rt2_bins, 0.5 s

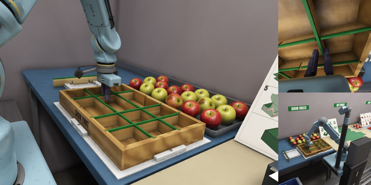R 454 294 45, 0 0 -100, 1 100 0, 16. Base. Camera 106 -357 299, 58 75 -30, 80 -59 8

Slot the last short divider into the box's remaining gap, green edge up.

0 128 135 147 128 127 128 198 128 128 128
